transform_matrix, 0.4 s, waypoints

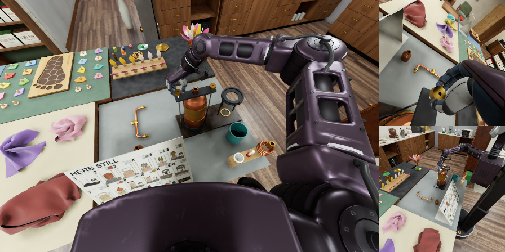R 495 16 317, 1 -1 -100, 1 100 -1, 23, tips 13 21 104, 18 56 106, 3 56 106, -11 50 102, -23 51 92. Base. Camera 116 -7 714, 47 -3 -88, -7 -100 0
matrix: -1.000 0.012 0.009 0.495 0.012 1.000 -0.006 0.016 -0.009 -0.006 -1.000 0.317; gripper: 0.023; thumb: 0.013 0.021 0.104; index: 0.018 0.056 0.106; middle: 0.003 0.056 0.106; ring: -0.011 0.050 0.102; little: -0.023 0.051 0.092
base: 0.000 0.000 0.000

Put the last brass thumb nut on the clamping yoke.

matrix: -0.991 0.134 0.016 0.496 0.134 0.991 -0.007 0.016 -0.017 -0.005 -1.000 0.304; gripper: 0.008; thumb: 0.014 0.034 0.100; index: 0.017 0.047 0.103; middle: 0.004 0.051 0.103; ring: -0.011 0.051 0.102
